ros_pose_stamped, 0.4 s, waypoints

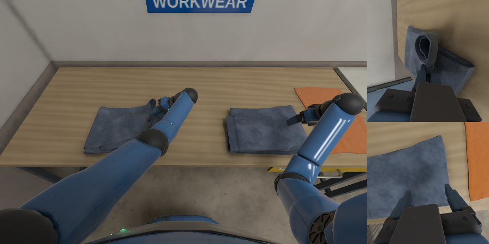R 533 -521 932, 34 0 -94, 0 -100 0, 84. L 630 154 871, 0 82 -57, 0 -57 -82, 14. Base. Head 0 55. Camera 103 0 1550, 57 0 -82, 0 -100 0
right_pose: {position: {x: 0.5334, y: -0.5211, z: 0.9324}, orientation: {x: -0.985, y: -0.001, z: -0.173, w: 0.002}}
right_gripper: {position: 0.0842}
left_pose: {position: {x: 0.6299, y: 0.1542, z: 0.8710}, orientation: {x: -0.887, y: -0.001, z: 0.001, w: 0.461}}
left_gripper: {position: 0.0139}
base: {forward: 0.0000, left: 0.0000, turn_left: 0.000}
head: {pan: 0.000, tilt: 0.958}

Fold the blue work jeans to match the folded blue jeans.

right_pose: {position: {x: 0.5332, y: -0.5211, z: 0.9324}, orientation: {x: -0.985, y: -0.001, z: -0.173, w: 0.002}}
left_pose: {position: {x: 0.6294, y: 0.1518, z: 0.8705}, orientation: {x: -0.887, y: 0.000, z: -0.001, w: 0.463}}
left_gripper: {position: 0.0106}
head: {pan: 0.002, tilt: 0.959}
